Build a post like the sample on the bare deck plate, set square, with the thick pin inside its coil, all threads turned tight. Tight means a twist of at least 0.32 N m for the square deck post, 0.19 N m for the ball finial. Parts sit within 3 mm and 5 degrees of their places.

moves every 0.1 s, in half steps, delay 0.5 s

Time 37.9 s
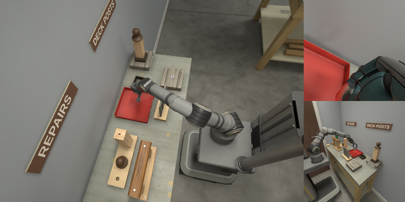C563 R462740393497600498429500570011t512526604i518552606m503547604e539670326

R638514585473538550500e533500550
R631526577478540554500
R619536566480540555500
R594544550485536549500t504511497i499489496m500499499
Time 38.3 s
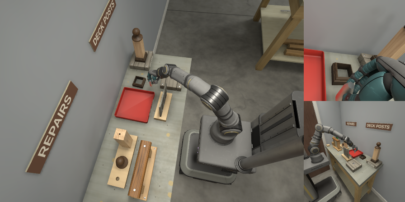C563 R485737410470594481446500584011t512527604i518552606m503547604e554662339

R566546532491530543500
R537540516496522530500
R518530505497516520500
R506518502499508510500
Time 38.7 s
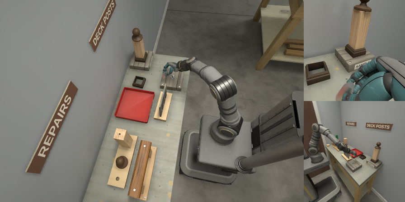C563 R508740424439576478467500594011t512527604i518552606m503547604e559663348

hold
hold
hold
hold
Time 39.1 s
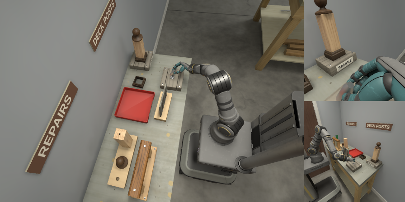C563 R518746430420558486482500598011t513526604i518552606m503547604e557666355

hold
R498498498
R496498498
R498498498500500502500
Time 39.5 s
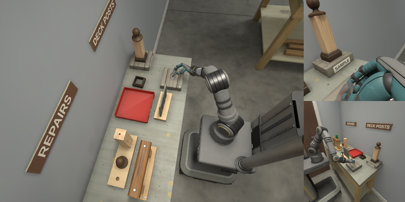C563 R519748430417555488486500599011t513526604i518552605m503547604e556668357

R498498500
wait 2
R498498500500500494500
R498496498501500488500
R496492498505500478500
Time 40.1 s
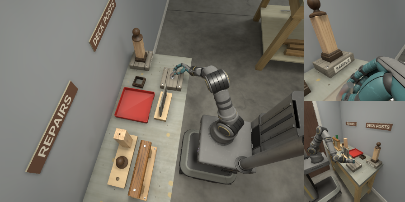C563 R519748430417554488486500599011t513526604i518552605m503547604e556668357

R494492498506500472500
R490490499508500463500
R488490499509500455500
R486490499511500451500
R486492499513500449500
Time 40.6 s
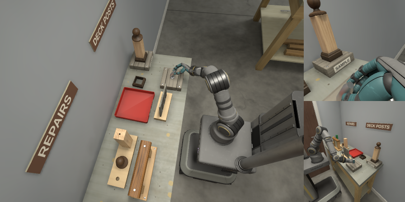C563 R518748430418556488486500599011t513526604i518552605m503547604e556667356

R488496499511500453500
R488496499511500459500
R492496501508500469500
R494498500507500478500
